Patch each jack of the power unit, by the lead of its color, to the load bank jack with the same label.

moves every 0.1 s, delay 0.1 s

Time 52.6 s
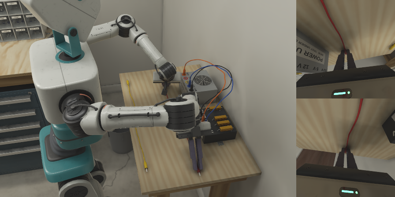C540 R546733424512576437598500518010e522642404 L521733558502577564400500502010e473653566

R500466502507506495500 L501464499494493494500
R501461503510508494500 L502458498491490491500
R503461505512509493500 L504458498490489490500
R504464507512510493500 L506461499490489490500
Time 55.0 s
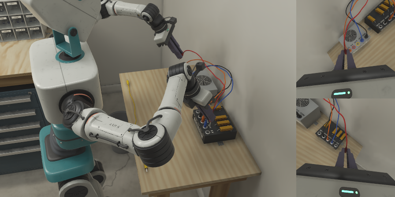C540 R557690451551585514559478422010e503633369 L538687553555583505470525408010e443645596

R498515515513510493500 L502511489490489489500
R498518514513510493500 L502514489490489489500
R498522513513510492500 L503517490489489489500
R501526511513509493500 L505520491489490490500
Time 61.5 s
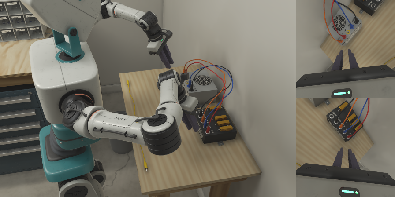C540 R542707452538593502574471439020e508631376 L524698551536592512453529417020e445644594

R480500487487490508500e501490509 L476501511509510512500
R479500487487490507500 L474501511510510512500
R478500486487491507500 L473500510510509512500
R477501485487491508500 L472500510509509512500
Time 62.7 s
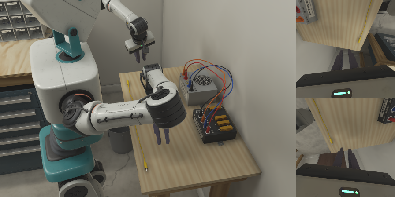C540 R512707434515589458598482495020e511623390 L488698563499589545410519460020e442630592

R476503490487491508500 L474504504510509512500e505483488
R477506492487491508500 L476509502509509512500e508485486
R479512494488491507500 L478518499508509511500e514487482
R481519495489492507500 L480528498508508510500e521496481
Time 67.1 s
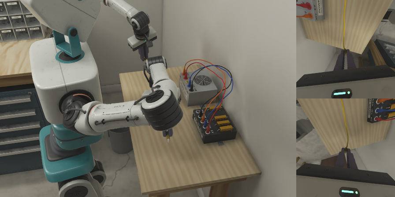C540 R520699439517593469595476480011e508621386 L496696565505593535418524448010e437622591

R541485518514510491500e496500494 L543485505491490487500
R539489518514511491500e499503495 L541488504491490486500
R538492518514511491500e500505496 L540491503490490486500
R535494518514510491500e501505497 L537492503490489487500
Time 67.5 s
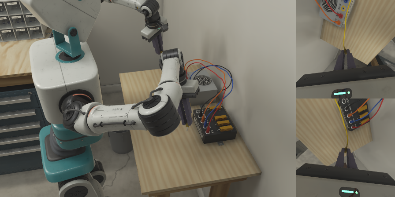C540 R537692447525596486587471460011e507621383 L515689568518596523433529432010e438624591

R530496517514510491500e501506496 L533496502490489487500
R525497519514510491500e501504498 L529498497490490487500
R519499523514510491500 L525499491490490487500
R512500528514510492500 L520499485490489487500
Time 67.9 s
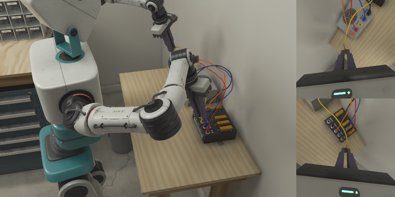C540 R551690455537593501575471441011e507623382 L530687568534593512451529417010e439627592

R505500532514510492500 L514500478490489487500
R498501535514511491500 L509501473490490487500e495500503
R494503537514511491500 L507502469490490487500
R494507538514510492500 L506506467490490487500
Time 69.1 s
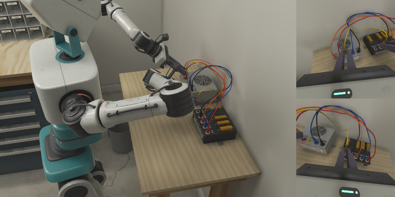C540 R552709493572565524532499405011e521634410 L543700537576565504504501400010e446639592

R504506501 L504504501
hold
L500500500
hold
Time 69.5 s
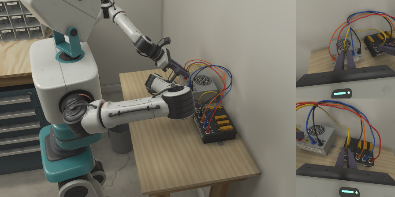C540 R554712494572565524532500405011e522636411 L546703537577564504505500400010e448641592

R500502500 L500502500
R500505499501500499500e500501502 L500505500e501499499
R500508499 L500507499
R499508500 L500507499
R499509500 L500509500
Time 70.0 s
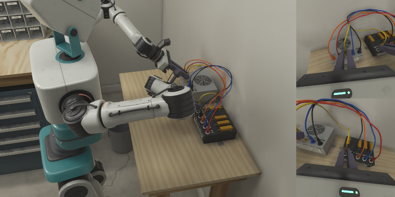C540 R554714494573564525532500405011e522637412 L546705537577564504505500400010e449641591

R500510500 L499510501
R499512500 L499511500
R499515500499500502500 L499515500499500502500
R499518500 L499517500499500503500
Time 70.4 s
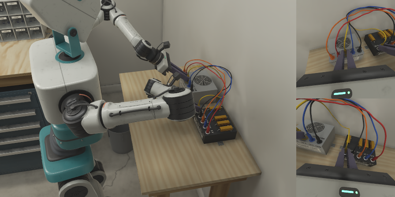C540 R554717494574563525532500405011e522640413 L546708537577563504505500400010e449644591

R498518499499500504500 L498516500500500504500
R498519499 L498516500
hold
L498515500499500504500
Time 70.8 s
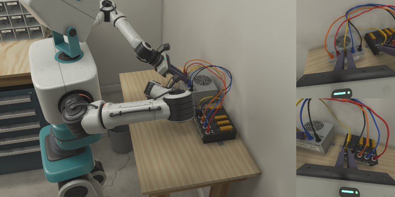C540 R554720494574562525531500405011e523642414 L546710537577563504505500400010e450646591

hold
hold
R498510500 L498510500
R499505500499499504500e499495500 L499505500499500503500e500495499
R499502500499499502500 L500502500500500502500
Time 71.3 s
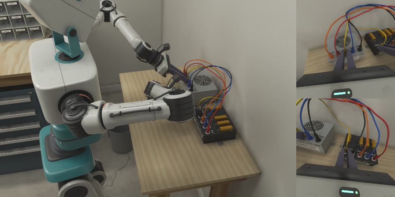C540 R554720494574563525531500405011e523642414 L546710537577564504505500400010e450646591

R500499500 L500499500500500501500
hold
R500499500500500500500
hold
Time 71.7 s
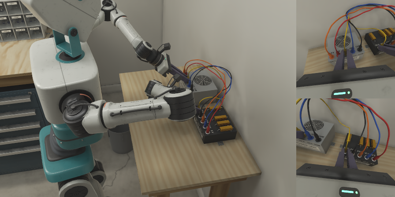C540 R554720494573564525532500405011e523640413 L546710537576564504505500400010e450645591

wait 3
R500499500500500500510 L500499500500500499510
hold
L500499500500500500500
hold
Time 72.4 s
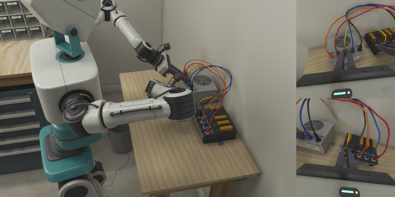C540 R554720494573564525532500405011e523640414 L546710537577564504505500400010e450645591

hold
hold
R496499499 L496499500
R490495497 L490496500
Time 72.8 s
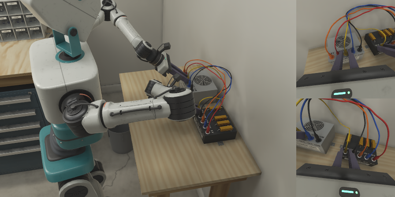C540 R554719494573564525532500405021e523640413 L546710537577564504505500400020e450644591

R482488494 L480489499
R472482491 L470482499
R465476488e495483497 L464475499e477484511
R463470488e493478498 L461470499e474480510
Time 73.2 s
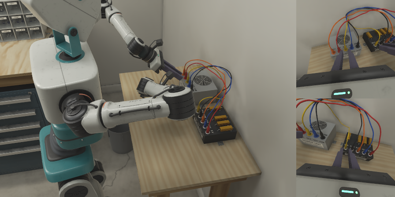C540 R544713490573564525532500405021e522637412 L535704537577564503505500400020e444642594

R467470489e492478499 L465470499e475482508
R474473491 L472472499e479485505
R484480495 L482481499
R493491498 L493491499
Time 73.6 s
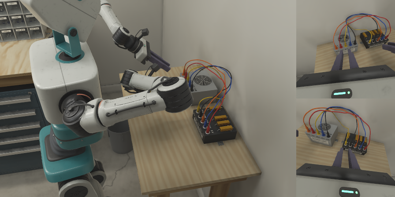C540 R531700486573564525532500405021e519628411 L521691536577564503505499400020e434635598

hold
hold
hold
hold
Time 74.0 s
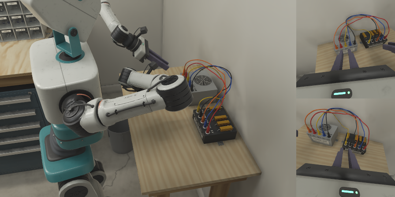C540 R530699486573564525532500405021e518627411 L521690536577564504505500400020e432634598

hold
hold
hold
hold
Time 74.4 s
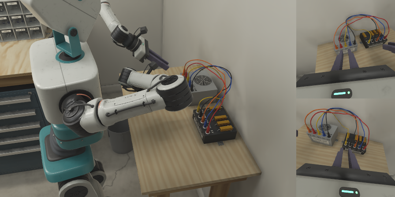C540 R530699486573564525532500405021e518627411 L521690536577564504505500400020e432634598

hold
hold
hold
hold
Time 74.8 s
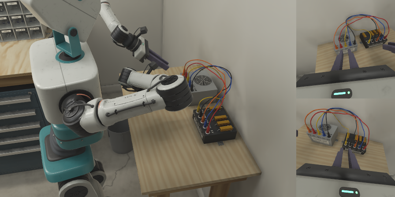C540 R530699486573564525532500405021e518627411 L521690536577564504505500400020e432634598

done
